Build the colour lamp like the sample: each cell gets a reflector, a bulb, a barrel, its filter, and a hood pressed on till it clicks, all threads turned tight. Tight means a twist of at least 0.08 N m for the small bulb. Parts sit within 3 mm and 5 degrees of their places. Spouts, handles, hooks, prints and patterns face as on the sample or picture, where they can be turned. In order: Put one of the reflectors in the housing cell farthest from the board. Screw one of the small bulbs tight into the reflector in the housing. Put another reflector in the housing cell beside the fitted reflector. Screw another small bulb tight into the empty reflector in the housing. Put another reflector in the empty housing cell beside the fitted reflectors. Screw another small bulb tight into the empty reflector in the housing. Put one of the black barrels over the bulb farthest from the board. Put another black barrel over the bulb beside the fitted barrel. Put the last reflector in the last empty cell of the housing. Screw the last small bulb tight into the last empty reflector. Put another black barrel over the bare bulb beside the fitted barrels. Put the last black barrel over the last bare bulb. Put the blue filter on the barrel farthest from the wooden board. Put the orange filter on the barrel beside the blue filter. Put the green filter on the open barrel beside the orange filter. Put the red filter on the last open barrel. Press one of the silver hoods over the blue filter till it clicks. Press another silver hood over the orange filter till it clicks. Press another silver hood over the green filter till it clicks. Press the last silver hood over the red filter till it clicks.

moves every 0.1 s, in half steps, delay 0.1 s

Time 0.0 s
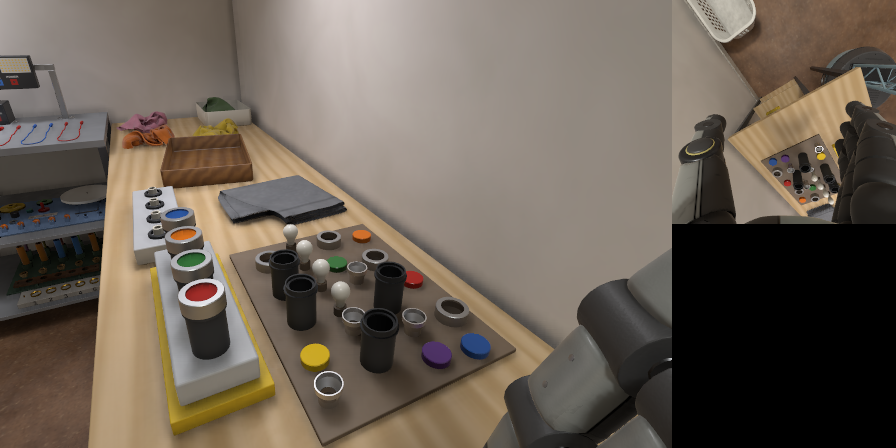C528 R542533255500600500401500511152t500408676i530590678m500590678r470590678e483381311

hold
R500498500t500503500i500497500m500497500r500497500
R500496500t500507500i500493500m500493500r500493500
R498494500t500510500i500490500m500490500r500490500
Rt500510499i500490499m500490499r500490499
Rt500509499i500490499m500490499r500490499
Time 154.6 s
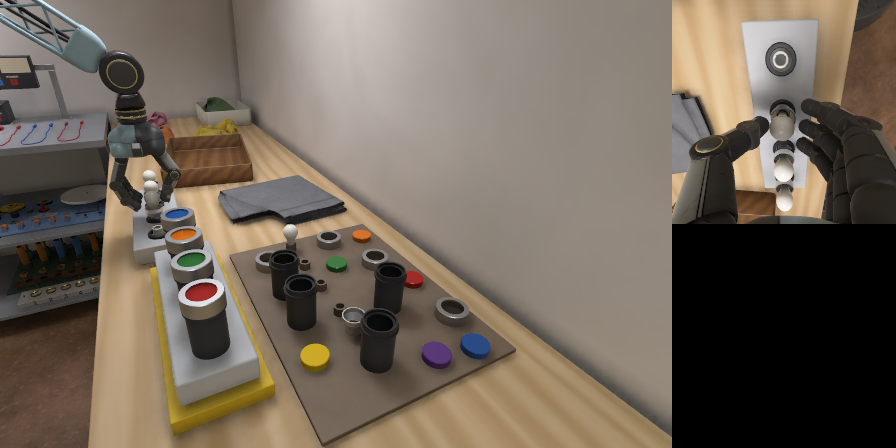C528 R394593455500600500410500456040t500468676i530530678m500531678r470530678e317455402

R500498498500406498500
R500500500500408500500
R500500500500408500500
R500500500500408500500
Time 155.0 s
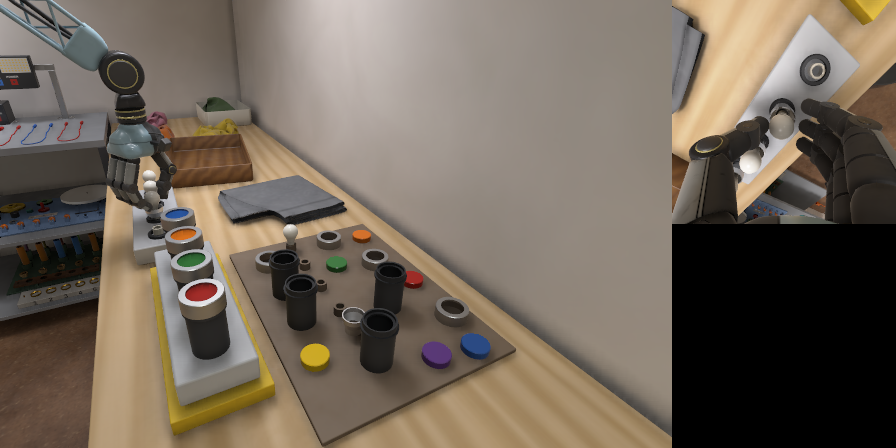C528 R394593454500600500456500410040t500467676i530530678m500531678r470530678e324448401

R498498500500406500500
R500498500500406500500
R502498500500404500500
R500500500500402500500
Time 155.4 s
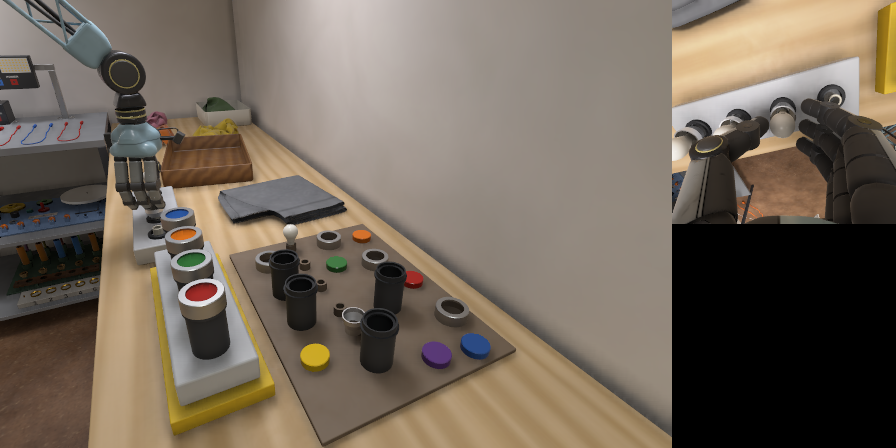C528 R394593455500600500522500403040t500467676i530530678m500531678r470530678e332441401

R500500500500402500500
R502500500500402500500
R500498500500402500500
R500498500500418500500
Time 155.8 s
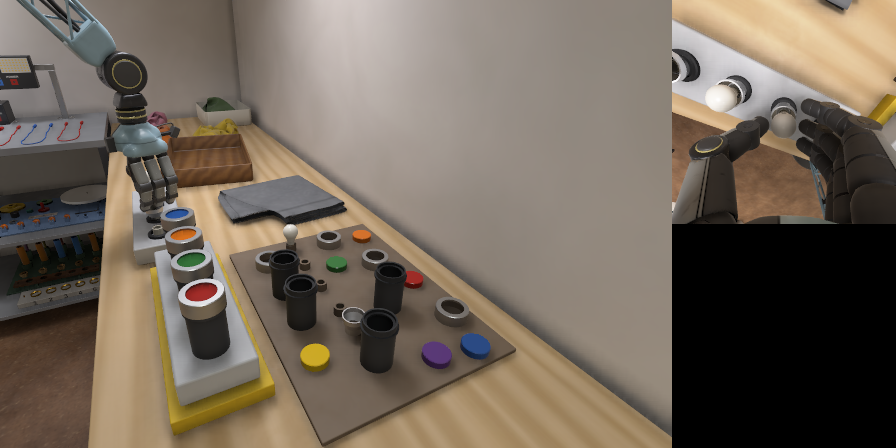C528 R394593455500600500580500441040t500467676i530530678m500531678r470530678e342436400

R500498500500454500500
R500500500
hold
hold
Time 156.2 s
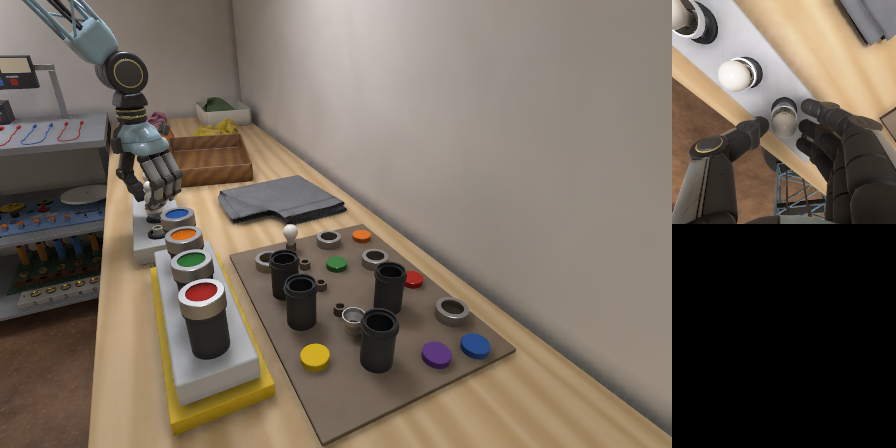C528 R394592455500600500594500466040t500467676i530530678m500531678r470530678e348433399

R500500500500502500500t500504500i500496500m500496500r500497500
R500500500500504500500t500505500i500495500m500494500r500495500
R498500500500506500500t500505500i500494500m500494500
R500500500500510500500t500501500i500499500m500499500r500501500
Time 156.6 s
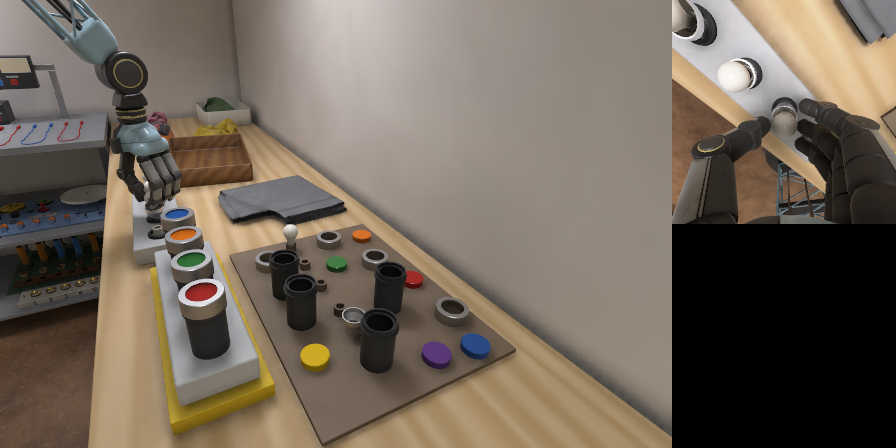C528 R394592455500600500593500464033t500471676i530527678m500527679r470527678e348433399

R500500500500520500500t500502499i500500499m500498499r500500499
R500500500500536500500t500505498i500499499m500496498r500499499
R500500500500564500500t500507498i500497499r500497499
R500500500500588500500
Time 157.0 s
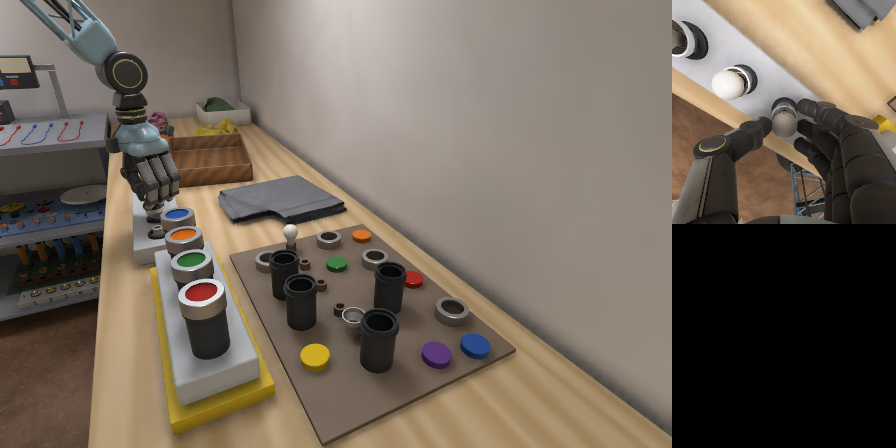C528 R394593455500600500585500447031t500472675i530525677m500527678r470526677e345434399

R500500500500598500500t500507498m500495499r500497500
R500500498500600500500i500498500
R502500498500598500500
R502500498500596500500
